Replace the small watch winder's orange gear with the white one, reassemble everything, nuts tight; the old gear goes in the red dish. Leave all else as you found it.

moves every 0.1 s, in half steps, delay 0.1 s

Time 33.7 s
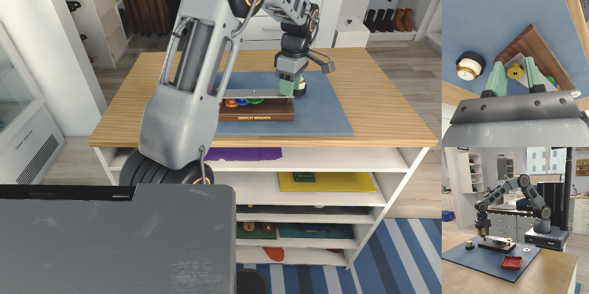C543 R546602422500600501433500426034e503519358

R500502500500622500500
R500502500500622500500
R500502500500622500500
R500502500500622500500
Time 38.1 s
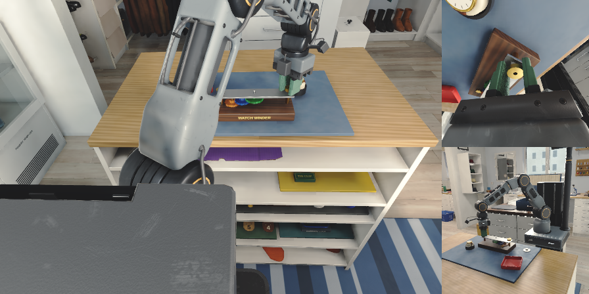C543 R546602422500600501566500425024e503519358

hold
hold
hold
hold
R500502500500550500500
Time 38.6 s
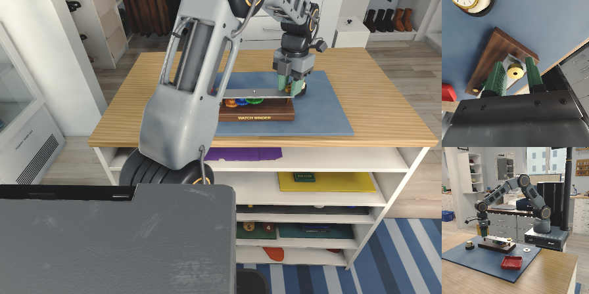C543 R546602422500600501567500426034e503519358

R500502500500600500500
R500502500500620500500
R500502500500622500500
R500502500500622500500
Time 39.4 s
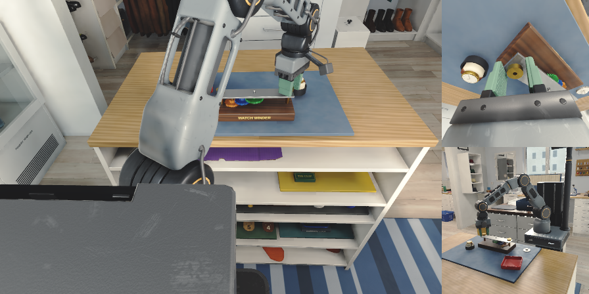C543 R546602421500600501426501433034e503518358

R500504500500622500500
R500504500500622500500
R500502500500622500500
R500502500500620500500
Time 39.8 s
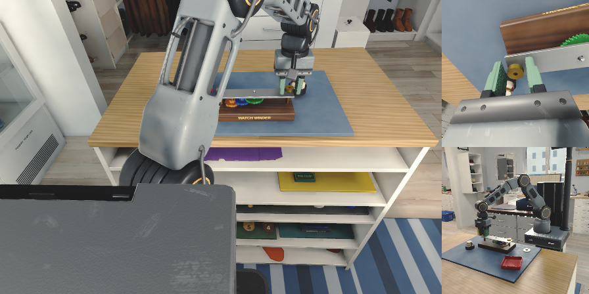C543 R546602422500600501401500517034e503519358

R500502500500620500500
R500502500500622500500
R500502500501622502500
R500502500501622502500
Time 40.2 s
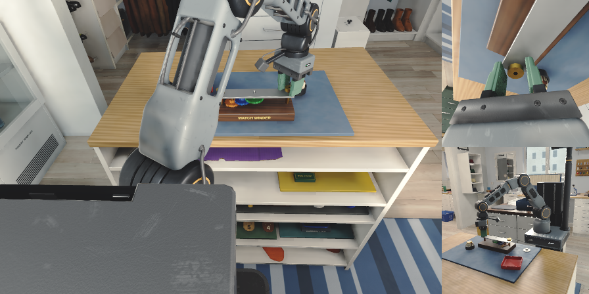C543 R546602422500600501451499587034e503519358

R500502500500622500500
R500502500498620501500
R498502501500620500500
R500502500500622500500
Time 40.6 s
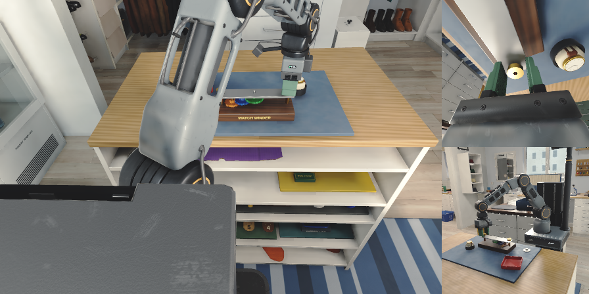C543 R546602422499600501537500593034e503519358

R500502500500622500500
R500502500500622500500
R500502500500612500479
R500502500500572500500
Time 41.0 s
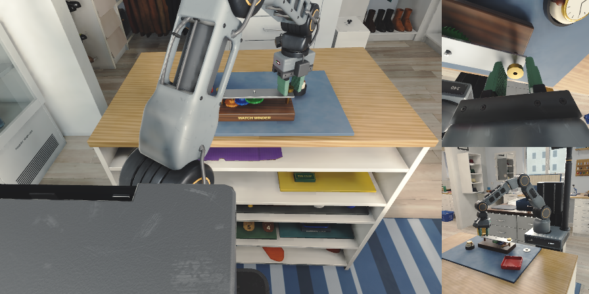C543 R546602422500600501595500530034e503519358

hold
R500502500500504500500
hold
hold
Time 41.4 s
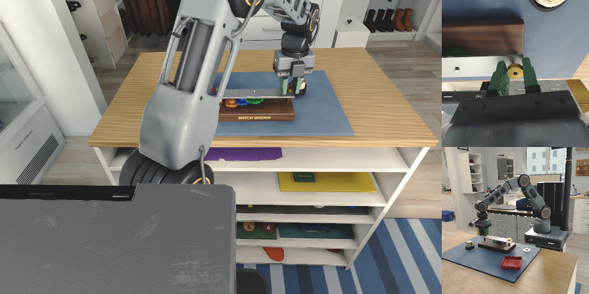C543 R546602422500600501600500509025e503519358

hold
hold
R500502500500450500500
R500502500500400500500
R500502500500380500500
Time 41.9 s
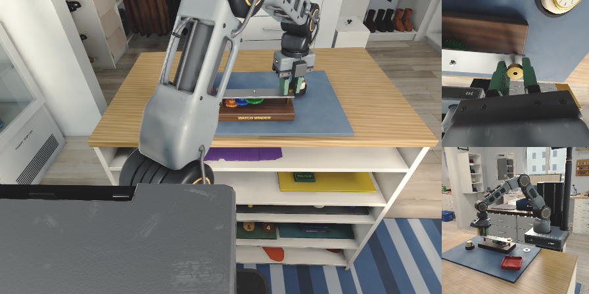C543 R546602422500600501595500533024e503519358

R500502500500380500500
R500502500500380500500
R500502500500378500500
R500502500500378500500
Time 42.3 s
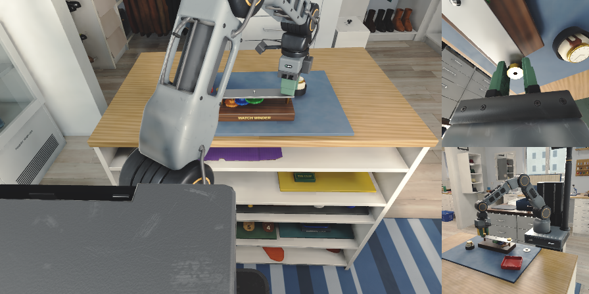C543 R546602422500600501535500594024e503519358

R500502500500378500500
R500502500500378500500
R500502500500378500500
R500502500500378500500
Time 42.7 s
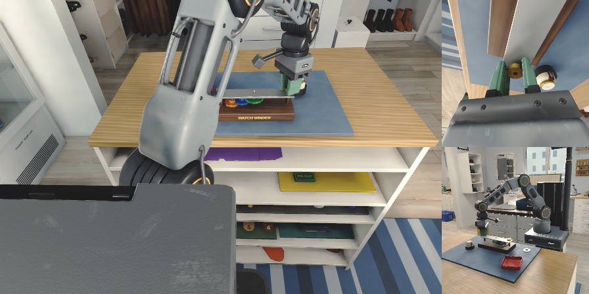C543 R546602422500600500448500586024e503519358

R500502500500380500500
R500502500501380502500
R500502500501378502500
R500502500500378500500
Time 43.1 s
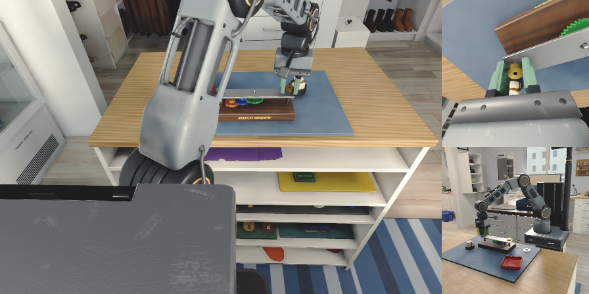C543 R546602422500600500401500514024e503519358

R500502500500378500500
R500502500501378502500
R500502500501378502500
R500502500500378500500
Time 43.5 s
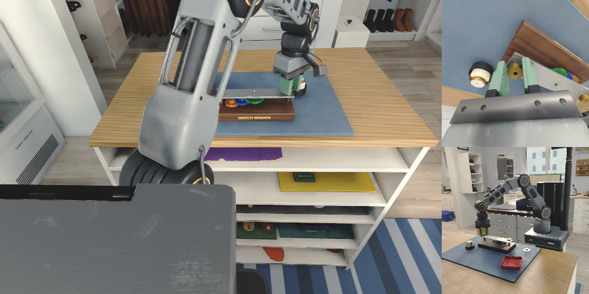C543 R546602422500600501427500431024e503519358

R500502500500380500500
R500500500500380500500
R500498500500378500500
R500498500500378500500
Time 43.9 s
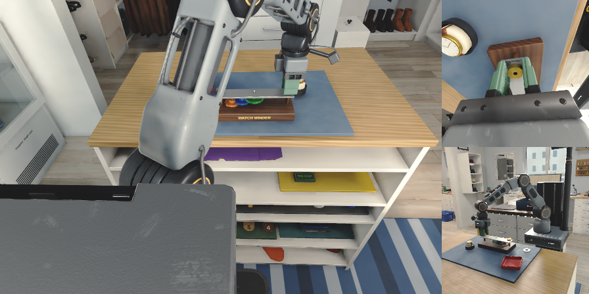C543 R546602422500600501508501400024e503519358

R500496500500386500500
R500498500500428500500
R500500500500474500500
hold
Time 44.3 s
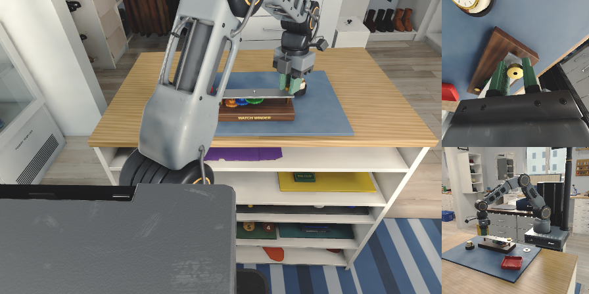C543 R546601422500600501567500426024e502518358

hold
R500496500
R499488498500504500500
R504482491500526500500
R508482482500554500500
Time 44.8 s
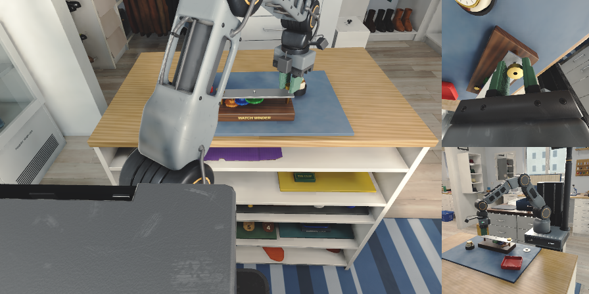C543 R546600421500600501566500425024e502518357

R511492472500582500500
R512504468500600500500
R514510465500608500500
R514510465500610500500
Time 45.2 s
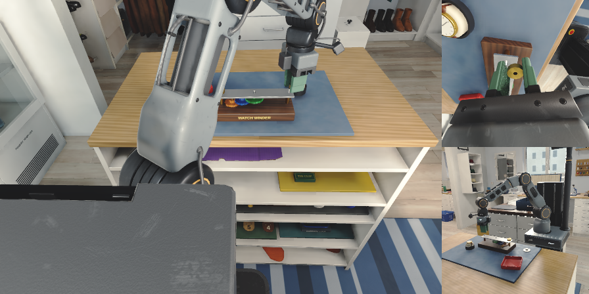C543 R548597416500600501517501402024e502516354

R514510465500612500500
R513512464498612501500
R513514464498610501500
R514522465500608500500
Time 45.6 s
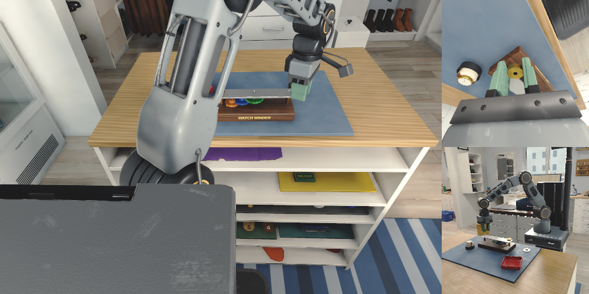C543 R551599409500600501440500420024e502514350

R512546468500600500500
R510568475500584500500
R506574484500554500500
R502568491500524500500
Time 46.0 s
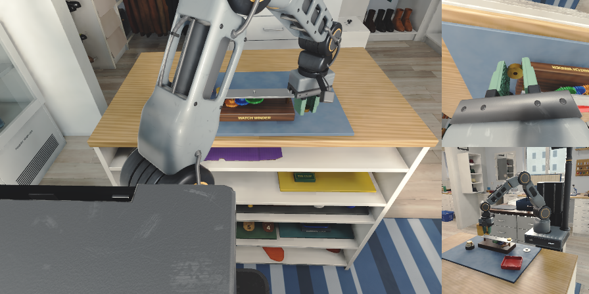C543 R554608402500600501402500480024e505515350

R499550496
R500530500
R500514500500500500500
hold
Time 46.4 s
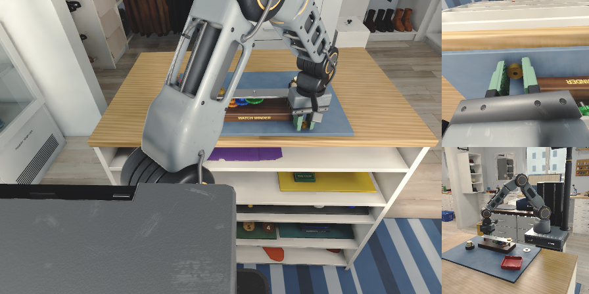C543 R554619401500600501400500491024e508518353

hold
R500504500500500500513
hold
hold
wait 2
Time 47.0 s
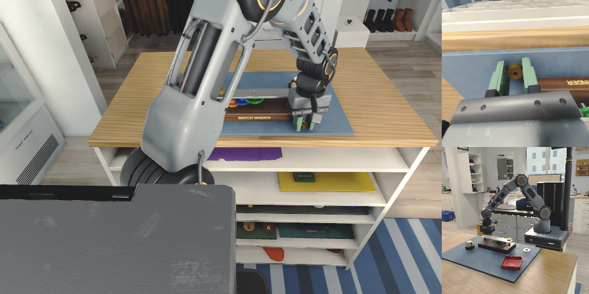C543 R554619401500600501400500491034e508518353

hold
R500496500
R500484500
R497460503500508500500
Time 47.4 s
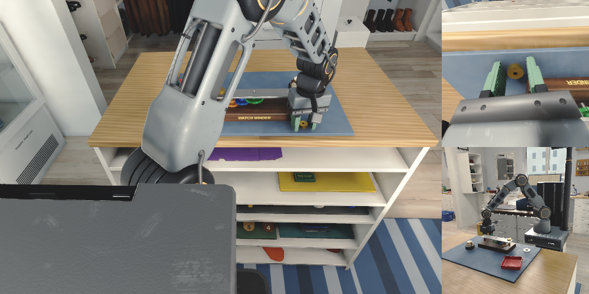C543 R554618401500600501400500491037e508518353

R489432507500520500500
R472424513500544500500
R449438519500578500500
R434462525498602501500
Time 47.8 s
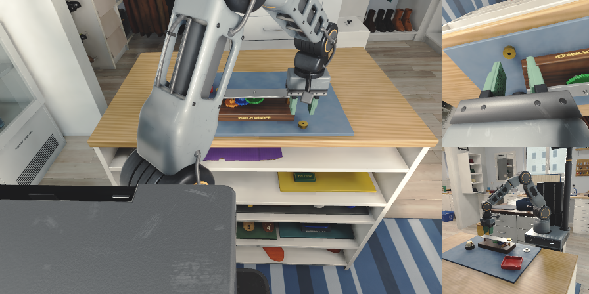C543 R548603403500600501403500524037e500513348

R429480529498614501500
R429488531500618500500
R429492529500618500500
R429492529500616500500
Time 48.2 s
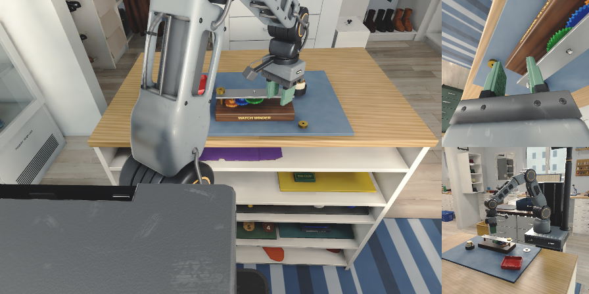C543 R535599409500600501445500583037e495511347

R427492529500616500500
R427492529501618502500
R429492529502618501500
R429492531500618500500
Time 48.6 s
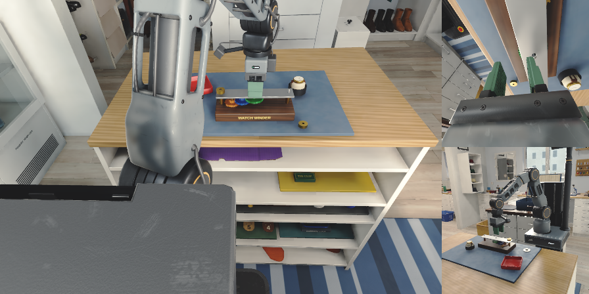C543 R519597415500600501527500596037e489509347

R427492531500618500500
R429492531500616500500
R433492528500612500500
R444500523500594500500
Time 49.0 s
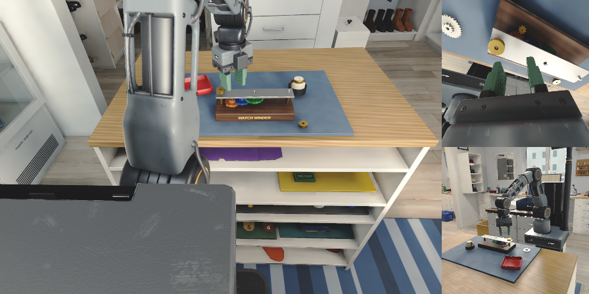C543 R504595422500600500590500543037e485509348

R460512514502564499500
R479514507502534501500
R494508502501514502500
R501504502
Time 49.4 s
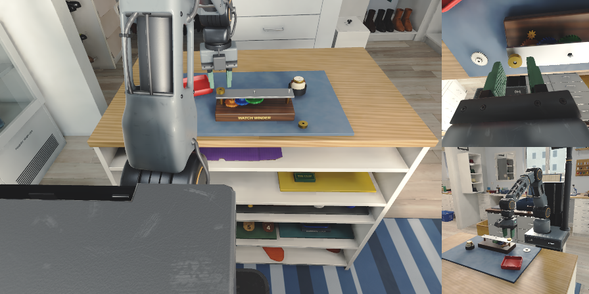C543 R497596424500600501600500504037e482510350

hold
R500502500
R500508500
R499520498
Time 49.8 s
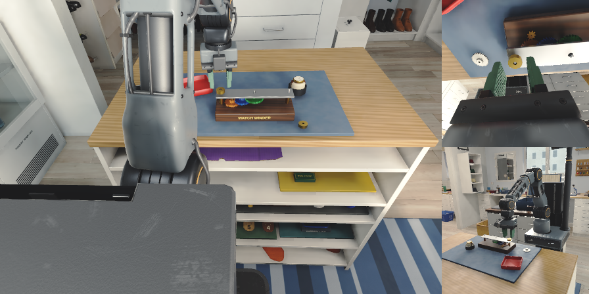C543 R497596424500600501600500503037e482510350

R499530498
R499534498
R500526500500500500477
R500514500
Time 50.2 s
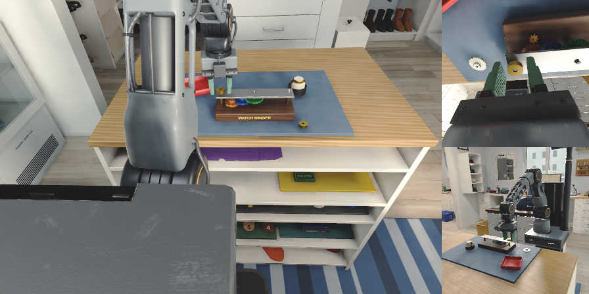C543 R497602424500600501600500503037e483511352

hold
hold
hold
hold
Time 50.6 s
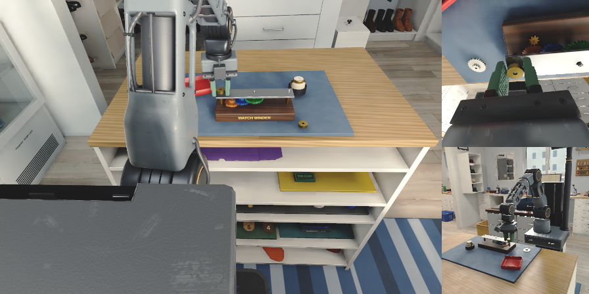C543 R497603424500600501600500503025e483511353

hold
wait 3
R500502500500476500500
R500502500500448500500
R500502500500416500500
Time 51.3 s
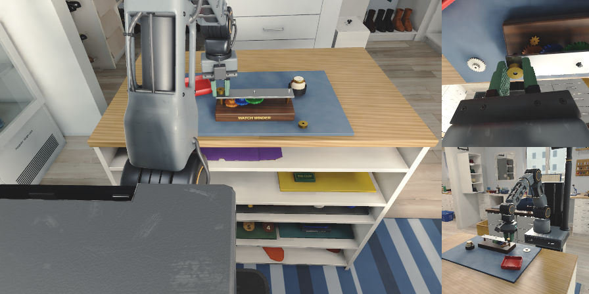C543 R497603424500600501600500509024e483511353

R500502500500396500500
R500502500500386500500
R500502500500384500500
R500502500500382500500
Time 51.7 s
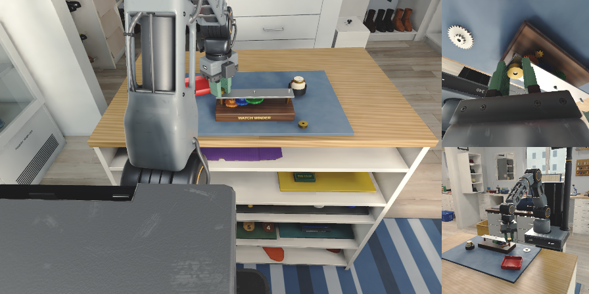C543 R497603424500600501570500572024e483511353

R500502500500382500500
R500502500500382500500
R500502500500382500500
R500502500500382500500
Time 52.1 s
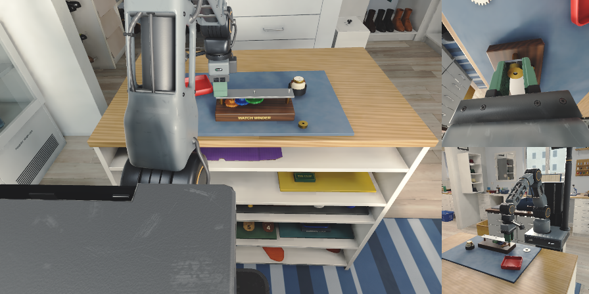C543 R497603424500600501490499600024e483511353

R500502500500384500500
R500502500500384500500
R500502500500382500500
R500502500500382500500
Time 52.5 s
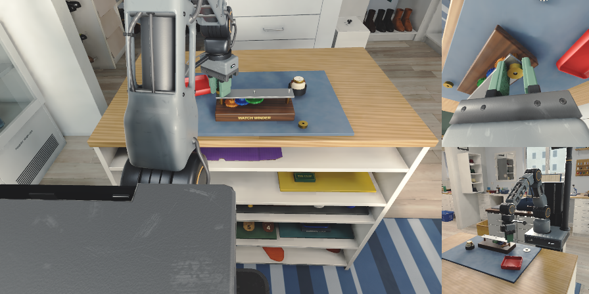C543 R497603424500600501418500558024e483511353

R500502500500382500500
R500502500500382500500
R500502500500384500500
R500502500500384500500
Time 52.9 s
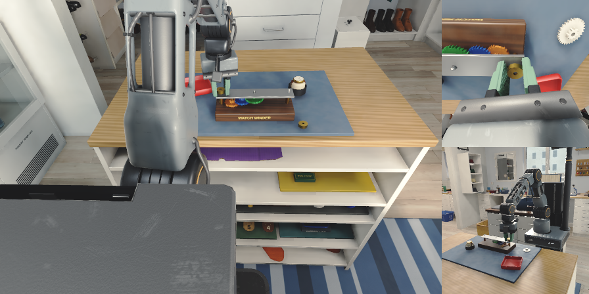C543 R497603424500600501403500475024e483511353

R500502500500382500500
R500502500500382500500
R500502500500382500500
R500502500500382500500
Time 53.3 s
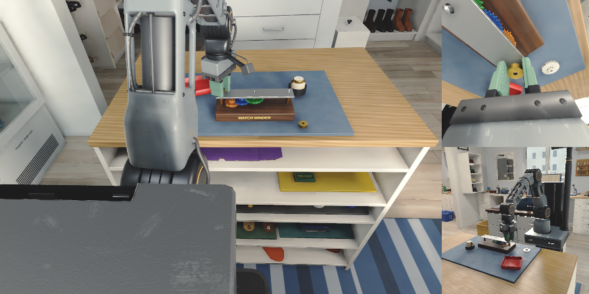C543 R497603424500600501456501410024e483511353

R500502500500384500500
R500502500500384500500
R500502500500382500500
R500502500500382500500
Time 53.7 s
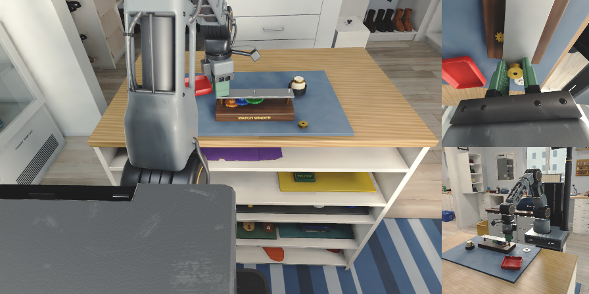C543 R497603424500600501539501408024e483511353

R500502500500390500510
R500502500500430500500
R500502500500474500500
hold
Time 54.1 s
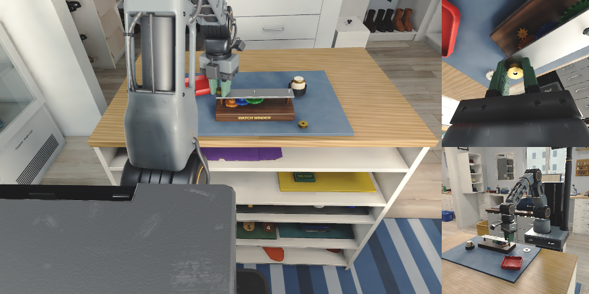C543 R497603424500600501590501457024e483511353

hold
hold
hold
hold
R500502500500550500500
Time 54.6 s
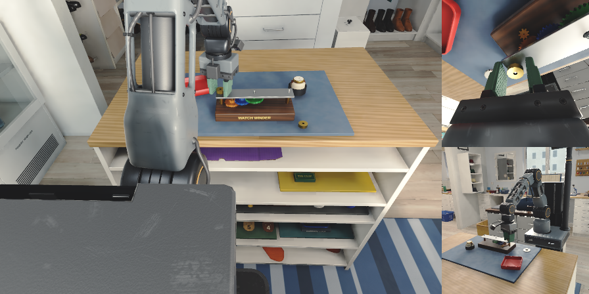C543 R497603424500600501591501459034e483511353

R500502500500600500500
R500502500500620500500
R500502500500622500500
R500502500500622500500
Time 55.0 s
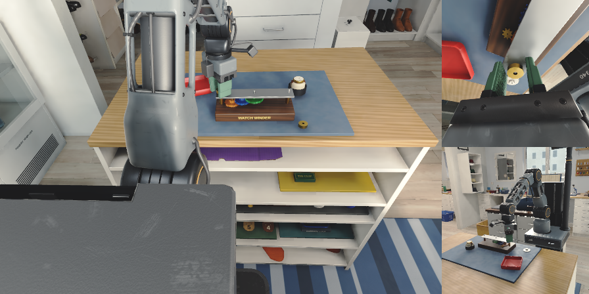C543 R497603424500600501544501410034e483511353

R500502500500622500500
R500502500500622500500
R500502500500622500500
R500502500500622500500
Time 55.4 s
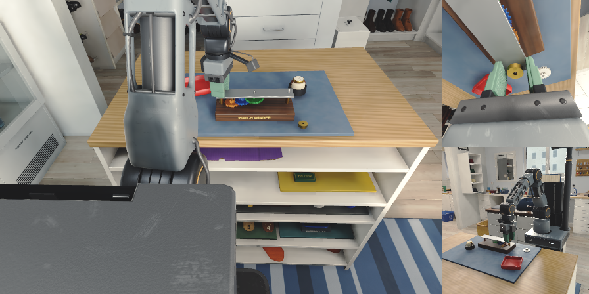C543 R497603424500600501457501410034e483511353

R500502500500622500500
R500502500500622500500
R500502500500622500500
R500502500500622500500
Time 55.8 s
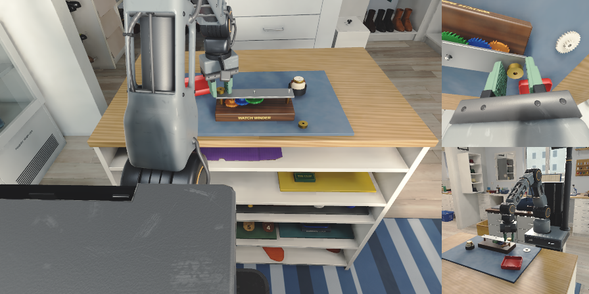C543 R497603424500600501403500477034e483511353

R500502500500620500500
R500502500501620502500
R500504500501622502500
R500504500500622500500
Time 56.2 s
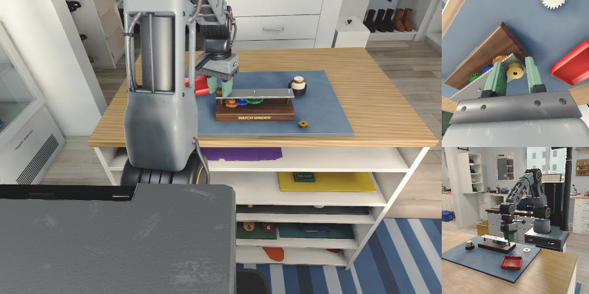C543 R497603424500600501421499561034e483511353

R500502500500622500500
R500502500500622500500
R500502500500622500500
R500502500500622500500
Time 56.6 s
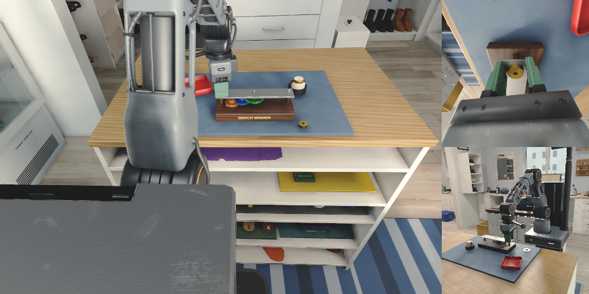C543 R497603424500600501499499600034e483511353

R500502500500614500479
R500502500500572500500
R500502500500526500500
R500502500500504500500
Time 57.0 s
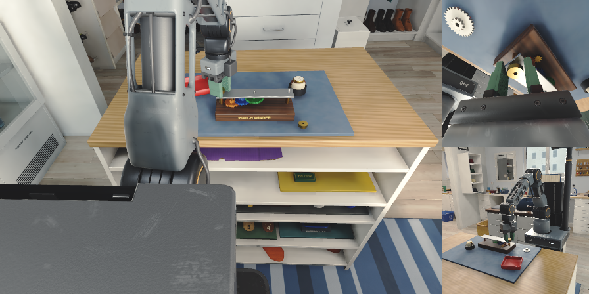C543 R497603424500600501560500580025e483511353

hold
hold
R500502500500492500500
R500502500500450500500
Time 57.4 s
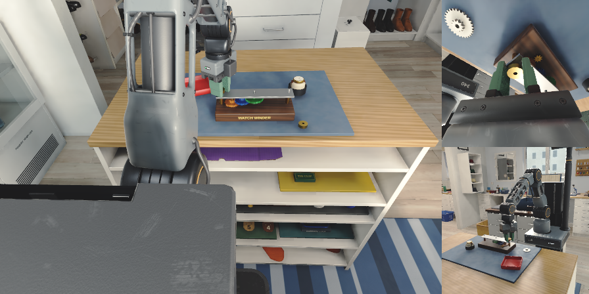C543 R497603424500600501560500580024e483511353

R500502500500404500500
R500502500500382500500
R500502500500380500500
R500502500500378500500
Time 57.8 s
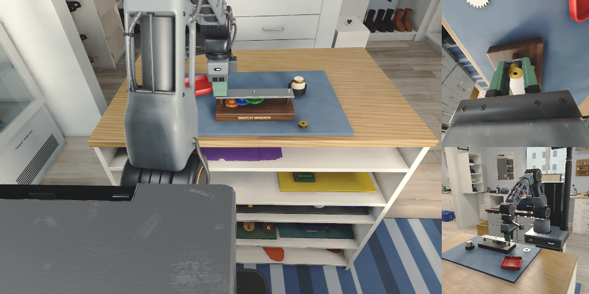C543 R497603424500600501496499600024e483511353

R500502500500378500500
R500502500500378500500
R500502500500378500500
R500502500500378500500
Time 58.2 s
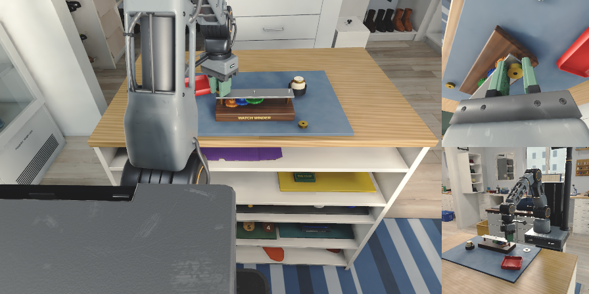C543 R497603424500600501419499559024e483511353

R500502500500378500500
R500502500500378500500
R500502500500378500500
R500502500500378500500
